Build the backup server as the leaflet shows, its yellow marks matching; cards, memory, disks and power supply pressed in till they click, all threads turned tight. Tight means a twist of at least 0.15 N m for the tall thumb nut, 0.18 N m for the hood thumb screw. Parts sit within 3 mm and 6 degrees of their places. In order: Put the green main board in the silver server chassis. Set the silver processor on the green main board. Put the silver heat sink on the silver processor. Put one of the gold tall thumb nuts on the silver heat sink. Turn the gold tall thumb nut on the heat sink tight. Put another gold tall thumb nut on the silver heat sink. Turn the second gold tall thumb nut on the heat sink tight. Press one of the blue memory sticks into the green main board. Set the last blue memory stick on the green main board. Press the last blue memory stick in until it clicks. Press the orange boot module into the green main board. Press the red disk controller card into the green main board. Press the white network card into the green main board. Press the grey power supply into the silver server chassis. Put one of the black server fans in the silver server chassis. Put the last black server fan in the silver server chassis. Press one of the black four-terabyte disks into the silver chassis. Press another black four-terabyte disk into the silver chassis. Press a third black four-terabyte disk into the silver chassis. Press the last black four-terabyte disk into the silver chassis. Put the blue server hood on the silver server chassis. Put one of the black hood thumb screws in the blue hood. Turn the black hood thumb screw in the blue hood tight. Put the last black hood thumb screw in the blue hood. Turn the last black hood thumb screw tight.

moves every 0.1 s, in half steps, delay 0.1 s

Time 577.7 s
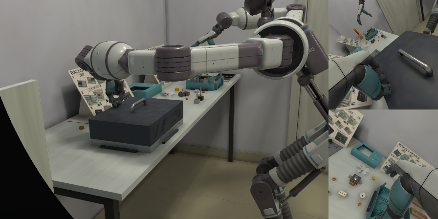C516 R562574793501600500408501539119t521472643i530644645m506645645e701513793 L441598624502600503448504415010t531462652i525419654m509444579e506540531

L498500499500466500500e520494468
L501500498500466500500i500500501
L501500498500466500500t497503501i500500501m500501505
L501500498502466501500t495504501i499500501m500500507
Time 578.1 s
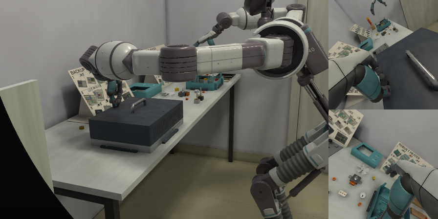C516 R562574793501600499408501539119t521472643i530644645m506645645e701513793 L441598624502600503471504404013t529464652i524416654m509444579e510539524

L501500498502466501500t494504501i499499500m500500507
L501500498502464501500m500500507e526490467
L500500500500466500500t497502500i500499500m500501506
L501500498500466500500m500501505
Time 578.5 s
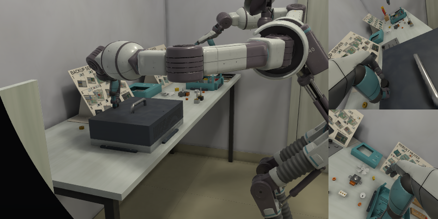C516 R562574793501600500408501539119t521472643i530644645m506645645e701513793 L441598624500600504496504400017t523468653i523416654m509445588e514538518

L501500498500466500500m499500503
L501500498501466503500
L500500500501478503500
L502500501502490501500m500500501
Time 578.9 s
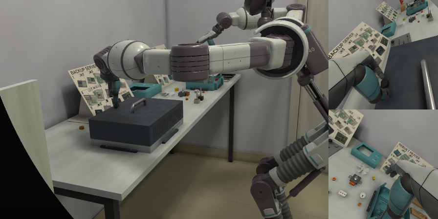C516 R562574793501600499408501539119t521472643i530644645m506645645e701513793 L441598624499600503520503402018t522469653i523415655m508445592e518537513

hold
hold
hold
L500500500497502501500t499497500i500503500
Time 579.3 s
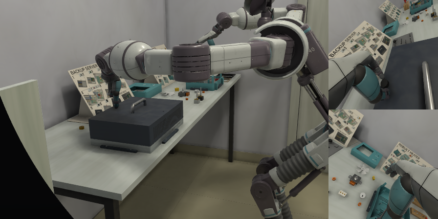C516 R562574793501600500408501539119t521472643i530644645m506645645e701513793 L441598624499600504522504402018t522469653i523415655m508446593e519537512

Li500504500
L500500500500502500500
L500502500500514500500t500497500i500504500
L498502499500528500500t500497501i500499500e484502518
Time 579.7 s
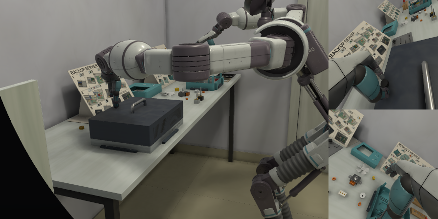C516 R562574793501600500408501539119t521472643i530644645m506645645e701513793 L441598624499600503520503402014t521466653i523418655m508446593e519537512

L498500499500536500500
L500500500500536500500t500497501
L500500500498536499500t500495500
L500500500498536499500t500494500
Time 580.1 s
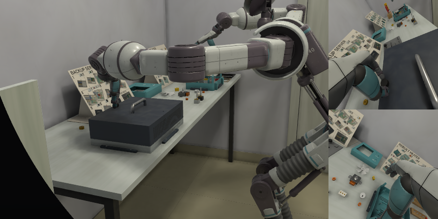C516 R562574793501600500408501539119t521472643i530644645m506645645e701513793 L441598624499600503495503400012t521463654i523417655m508445593e516538516

L499500502499536497500t500494500e478500531
L499500502501534498500t501491497i501509498m500500498
L498500503500522500500t501482494i502519495m500501496
Lt502474490i504526492
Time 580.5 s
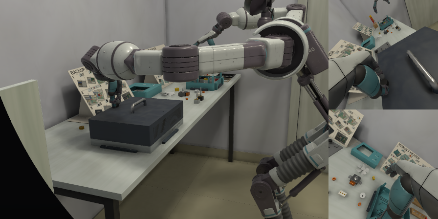C516 R562574793501600500408501539119t521472643i530644645m506645645e701513793 L441598623501600504470504405008t523460654i523417655m508445592e511539522

Lt501475490i504524492m500500496
Lt500474490i504524492m500500496
L502500501498502499500m500500496
L502498501498516499500m500500496
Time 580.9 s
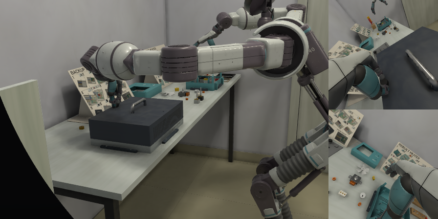C516 R562574793501600500408501539119t521472643i530644645m506645645e701513793 L441598623501600503469504405007t523459653i523419654m508446587e510539523

L499498502500530500500
L499500502500536500500m500500496
L502500501498536499500e476498539
L502498501498536499500t497475491m500500496
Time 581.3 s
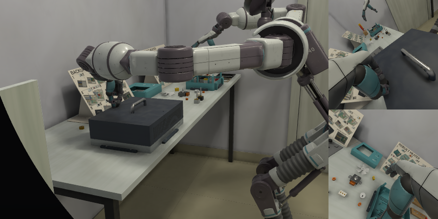C516 R562574793501600500408501539119t521472643i530644645m506645645e701513793 L440598624501600504451504413007t526459653i523419654m509446582e508540528

L502498501498536499500
L502498501498538499500t495475491i504524492m500499498
L502498501497536501500e480494539
L501498503499524502500
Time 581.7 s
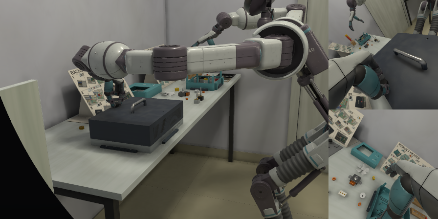C516 R562574793501600500408501539119t521472643i530644645m506645645e701513793 L441598623503600503431504428006t526459653i523419654m509445579e503540535

hold
hold
Lt493476491i504524492m500499500
L500500500500500500500
hold
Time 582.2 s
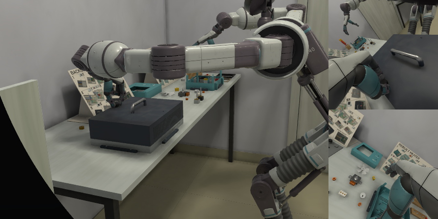C516 R562574793501600500408501539119t521472643i530644645m506645645e701513793 L441598623502600503426504433006t527459653i523419654m509445579e502539538

hold
Lt492476491
Lt496480493i504521493
Lt497491498i502509498
L500498504498502499500t500501500i500499500
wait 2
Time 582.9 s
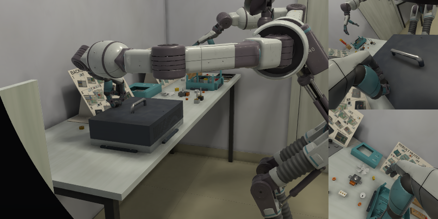C516 R562574793501600500408501539119t521472643i530644645m506645645e701513793 L441598624503600503426504433008t528460654i523419654m509444579e502539538

L499500502500488500500t499500500i500499500
L499500502500474500500t499501500i500498500
L501500498500466500500t498503499i499496500
L499500497500464500500
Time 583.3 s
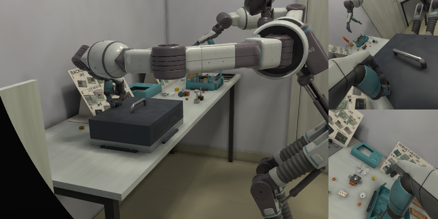C516 R562574793501600499408501539119t521472643i530644645m506645645e701513793 L441598624503600502432504427012t528463654i523417654m509444579e503539537

L501500498502464501500i500499500e524496458
L500500500502464501500t498503500i500501500m500501503
L501500498502464501500t497504500m500502508
L500498500502464501500t496504500m500502509
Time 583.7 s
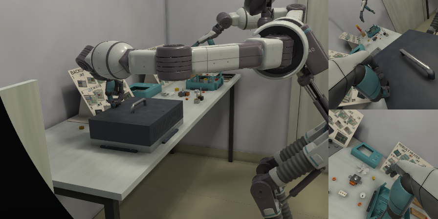C516 R562574793501600499408501539119t521472643i530644645m506645645e701513793 L441598624502600502453503412016t526465653i523414654m509444579e507539529

L499500497502464501500m500501509
L501500498502464501500t498501500e524492465
L501500498502464501500
L500498500502464501500m500499502
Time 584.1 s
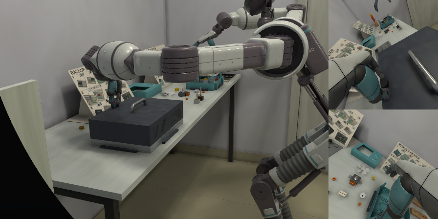C516 R562574793501600499408501539119t521472643i530644645m506645645e701513793 L441598624501600503478503403018t523469653i523415654m509447590e512539522

L501502498500464500500m500499502
L501500498502464501500t499500500
L501500498502464501500
L501498498501466503500e519490477
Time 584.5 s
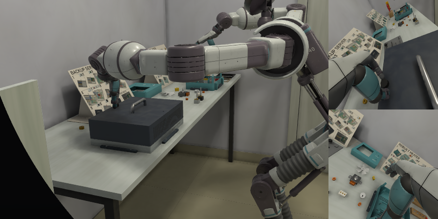C516 R562574793501600499408501539119t521472643i530644645m506645645e701513793 L441598624500600503504503400018t522469653i523415654m509446592e516538516

L502498501501476503500
hold
L500502500500498500500
hold
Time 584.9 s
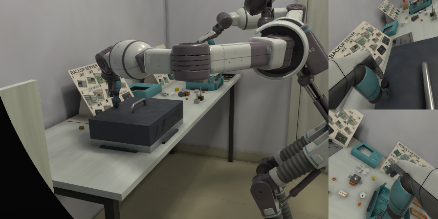C516 R562574793501600500408501539119t521472643i530644645m506645645e701513793 L441598624499600503521503402019t521469653i523415654m509446592e519536512

hold
Lt500497500i500503500
L499500497501498498500t500496500i500504500
L499502497
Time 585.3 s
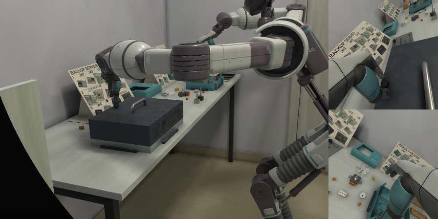C516 R562574793501600500408501539119t521472643i530644645m506645645e701513793 L441598624499600503521503402017t521468653i523416655m509446592e519536512

L499502497500500500500t500497500i501504500
L500500500500512500500t500497500i500499500
L500500500500526500500
L500502500500534500500t500497500
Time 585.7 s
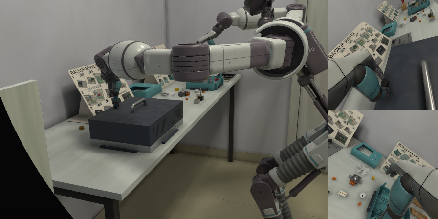C516 R562574793501600500408501539119t521472643i530644645m506645645e701513793 L441598624499600503516503401012t522464653i523417655m509445593e519537513

L500500500500536500500t500497500e481502523
L500500500498536499500
L499498502498536499500t500502500
L499500502499536497500t500494498i501508498m500500499
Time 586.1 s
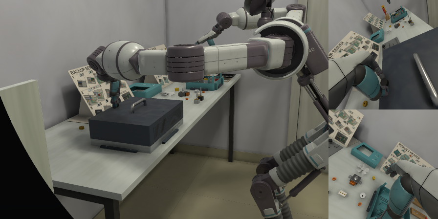C516 R562574793501600500408501539119t521472643i530644645m506645645e701513793 L441598623500600503490503401011t522461653i523416655m509445593e515538517

L497500501501536498500t501484495i502518495m500501496
L499502502500524500500t502476492i504525492
L500500500500510500500m500500496
Lm500500496
